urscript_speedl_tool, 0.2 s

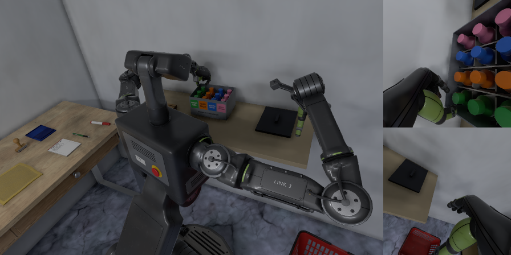R 333 534 670, 0 100 1, 66 -1 75, 96, tips 15 -12 123, 21 106 124, 4 106 125, -13 107 122, -28 104 102. L -4 665 1281, -14 91 39, -94 0 -34, 18, tips 15 -24 125, 15 -70 126, 6 -43 74, -10 -40 66, -21 -39 60. Base. Camera 797, -6 60 80, 99 10 0

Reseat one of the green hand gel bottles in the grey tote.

speedl(in_tool([0.000, 0.000, 0.000, 0.00, 0.00, 0.00]), a=5) # right
rq_move(0) # right
set_thumb([0.000, 0.000, 0.000]) # right
set_index([0.000, 0.000, 0.000]) # right
set_middle([0.000, 0.000, 0.000]) # right
set_ring([0.000, 0.000, 0.000]) # right
set_little([0.000, 0.000, 0.000]) # right
speedl(in_tool([0.005, 0.000, 0.012, 0.00, 0.00, 0.00]), a=5) # left
rq_move(207) # left
set_thumb([0.000, 0.000, 0.000]) # left
set_index([0.000, 0.000, 0.000]) # left
set_middle([0.000, 0.000, 0.000]) # left
set_ring([0.000, 0.000, 0.000]) # left
set_little([0.000, 0.000, 0.000]) # left
set_base([0.000, 0.000, 0.00])
